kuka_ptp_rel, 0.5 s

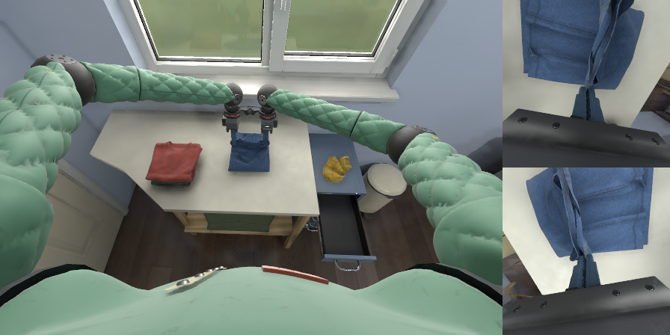R joints 56 26 -77 81 72 -91 -35, 763 -66 870, -27 1 -96, 96 -3 -27, 3. L joints 77 25 -112 80 96 -71 -38, 768 77 871, -27 1 -96, -96 4 27, 4. Torso joints 893. Base. Head 0 57. Camera 138 0 1637, 53 0 -85, 0 -100 0

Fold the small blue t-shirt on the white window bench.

R: PTP_REL {A1 1.62, A2 -7.98, A3 0.30, A4 -20.06, A5 2.01, A6 0.07, A7 -11.51}
R: GRIP(2.3)
L: PTP_REL {A1 -4.14, A2 -8.08, A3 1.90, A4 -20.71, A5 5.30, A6 -4.41, A7 -12.89}
L: GRIP(0.0)
SET_torso({t1 1.3})
